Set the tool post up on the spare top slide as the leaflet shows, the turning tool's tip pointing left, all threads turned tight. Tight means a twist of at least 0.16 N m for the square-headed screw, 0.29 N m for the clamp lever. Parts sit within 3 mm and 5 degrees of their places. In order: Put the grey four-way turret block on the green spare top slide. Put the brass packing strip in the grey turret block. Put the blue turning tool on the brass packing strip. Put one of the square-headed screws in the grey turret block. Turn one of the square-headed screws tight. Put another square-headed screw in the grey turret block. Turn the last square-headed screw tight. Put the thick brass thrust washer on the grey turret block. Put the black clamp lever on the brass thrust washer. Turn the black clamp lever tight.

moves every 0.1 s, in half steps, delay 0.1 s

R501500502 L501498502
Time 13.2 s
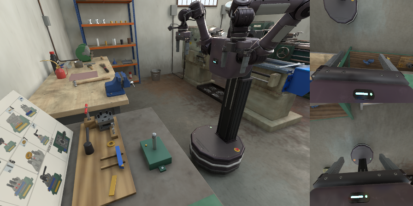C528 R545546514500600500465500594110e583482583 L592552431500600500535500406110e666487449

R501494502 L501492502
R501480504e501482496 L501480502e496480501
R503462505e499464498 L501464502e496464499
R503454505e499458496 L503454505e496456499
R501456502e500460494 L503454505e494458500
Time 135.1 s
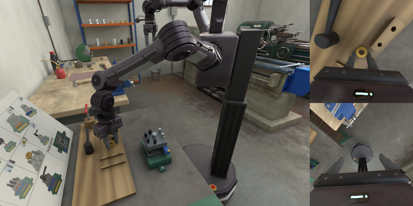C528 R493533514500600500534500594110e567469542 L450617375500600500563500577033e517511369

L504470501
L513440499500494500500
L524416496500486500500
L546414492500474500500e551474481
L566426487500464500500e562460486
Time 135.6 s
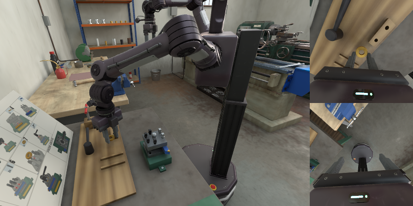C528 R493533514500600500534500594110e567469542 L453603374500600500557500582033e526506365

L575436483500458500500e569446496
L586448480499450498500e577458492
L595462478499444498500e585476486
L604476476500438500500e594484488
L617488474501432498500
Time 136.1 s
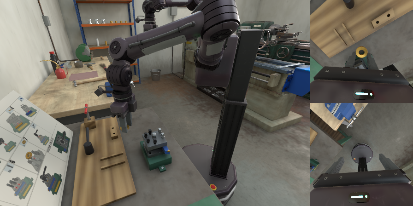C528 R493533514500600500534500594110e567469542 L473590370499600500520500598033e545497363

L612496476501434498500
L592500481500446500500
L561500488500464500500
L528502495501482498500
L509502498
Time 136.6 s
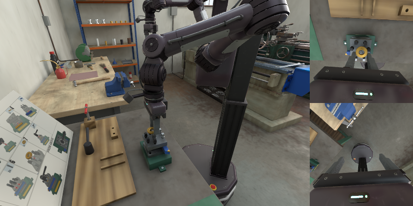C528 R494533514500600500534500594110e567469541 L498589364499600500467499594033e570495363

L504502499
L504500501
hold
hold
hold
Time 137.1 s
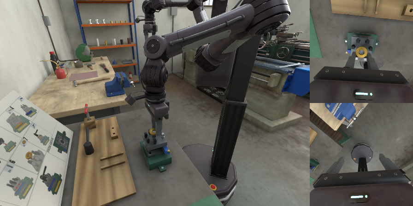C528 R493533514500600500534500594110e567469542 L499589364500600500465500594033e571495363

hold
hold
hold
L502500501
L502504501500502500500
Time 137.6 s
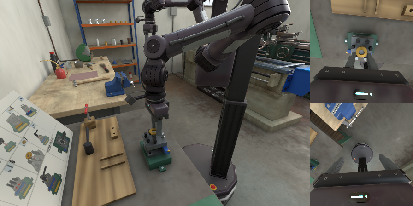C528 R493533514500600500534500594110e567469542 L499590364500600500465500594033e570495363

L501508502
L501508502498502501500
L502508501
L504508501
L504510501
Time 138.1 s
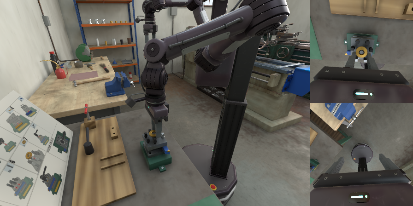C528 R493533514500600500534500594110e567469542 L499592364500600500467500594033e570495363

L502510501
L502508501
L502508501
L502510501
L502510501
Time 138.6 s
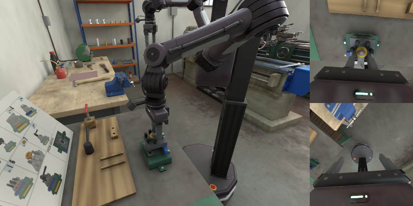C528 R493533514500600500534500594110e567469542 L499595364500600500467500594033e569496362

L502506501
L502504501
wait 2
L502500501500500500510
L502500501500500500506
hold
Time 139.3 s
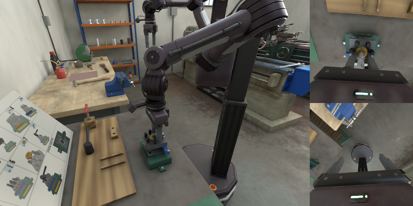C528 R493533514500600500534500594110e567469541 L499597364500600500467500594033e568497361

hold
hold
hold
L503494503
L503482503
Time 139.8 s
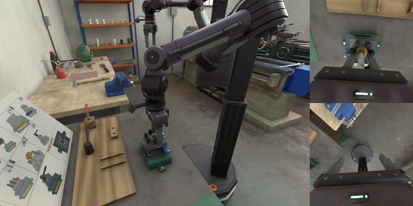C528 R493533514500600500534500594110e567469541 L499597364500600500467500594039e568497361

L502468501500498500512
L498458501500496500500
L481462503500486500500
L449480503500466500500
L418496503500448500500e415518485
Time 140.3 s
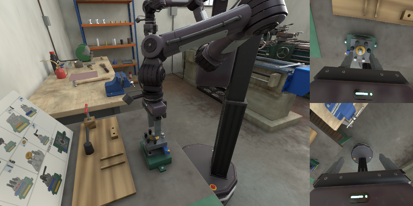C528 R494533514500600500534500594110e567469542 L493588364500600500454500589051e565496362

L393500504500432500500e392522492
L386500507500428500500e388534494
L400498508500436500500e401540498
L415496506499442502500e413534508
L422496504498446501500e420522520
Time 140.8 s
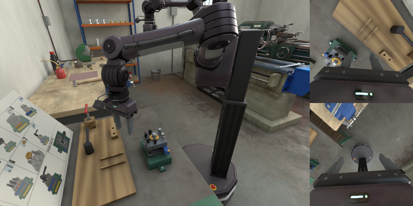C528 R493533514500600500534500594110e567469542 L466589365501600501413500550051e542503360

L427498503499448502500e422498537
L426500505499450502500e423478554
L418498505499448502500e417472571
L407496506499440502500e406482587
L402498509499438502500e405504592
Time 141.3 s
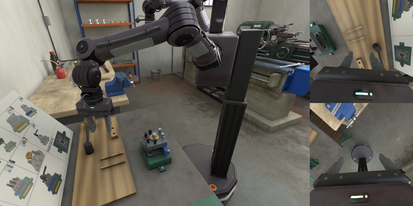C528 R493533514500600500534500594110e567469542 L441589365500600500400500493051e515500377

L421510510499452502500e421528572
L448522507499468502500e444536545
L477534500499482502500e470532519
L496536499
L504522499
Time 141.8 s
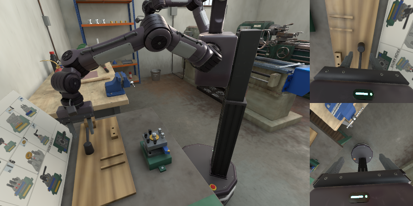C528 R493533514500600500534500594110e567469542 L428596366501600500406500465051e502507387

L503506503
hold
hold
hold
hold
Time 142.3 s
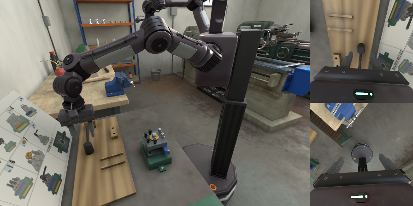C528 R493533514500600500534500594110e567469542 L428598367500600500406500466051e502508387

hold
hold
L504496501
L506496502
hold
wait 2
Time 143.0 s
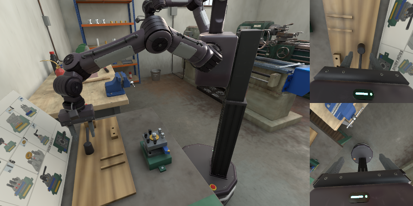C528 R493533514500600500534500594110e567469542 L428597366500600500406500466051e503508387

L504504501
L504512501500498500500
L504528501
L504542501
L503546503
L501540502
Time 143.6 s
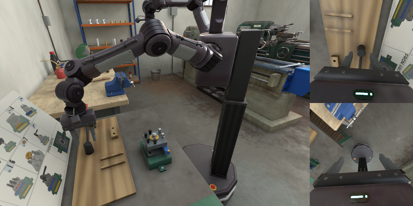C528 R493533514500600500534500594110e567469542 L428604366500600500406500465051e502511386

L504524501
L504508501
hold
hold
L504498501500500500460
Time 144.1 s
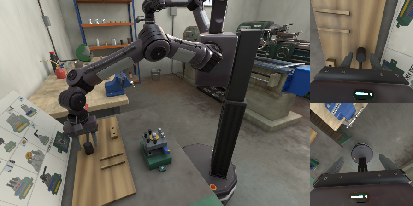C528 R493533514500600500534500594110e567469542 L428610366500600500406500465051e501514385

L504498501500500500460
L503496503500500500460
L504496501
hold
hold
hold
